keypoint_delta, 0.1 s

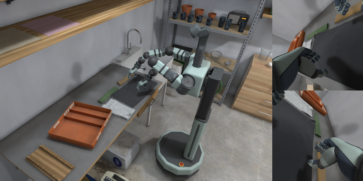R -2 1104 1598, 0 100 0, -91 0 -41, 40, tips 12 13 104, 18 65 105, 3 66 106, -11 66 102. L 86 1105 1420, 1 100 -1, 97 -1 24, 40, tips 12 -13 104, 17 -65 105, 3 -66 106, -10 -66 102. Base. Camera 2039, 2 62 78, 100 -3 0

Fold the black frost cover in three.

R501500501505499502497499499t500500500i500500500m500499500r500499500 L502499501503501502494501499t500500500i500500500m500500500r500500500 B497472517
